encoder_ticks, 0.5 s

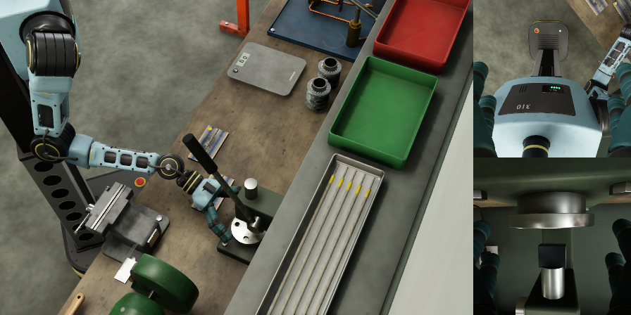R joints -23 1 27 103 -45 -28 -27, 385 -548 82, 59 -72 -37, 78 63 1, 110, tips 19 -64 131, 19 63 132, -19 63 131, -19 -63 132. L joints 165 -1 -112 62 -14 111 -27, 283 -39 665, 0 0 -100, 0 -100 0, 112, tips 19 66 131, 19 -66 131, -19 -66 131, -19 66 131. Torso joints 902. Camera 217 -1197 1374, 14 53 -83, 95 -31 -4
1790,2059,2352,3222,1534,1728,1739,110,19,-64,131,19,63,132,-19,63,131,-19,-63,132,3929,2032,777,2749,1888,3311,1736,112,19,66,131,19,-66,131,-19,-66,131,-19,66,131,902

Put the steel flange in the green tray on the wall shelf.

1837,2089,2375,3139,1503,1794,1769,112,19,-64,131,19,64,131,-19,64,131,-19,-64,131,3930,2034,777,2751,1888,3311,1736,112,19,66,131,19,-66,131,-19,-66,131,-19,66,131,902
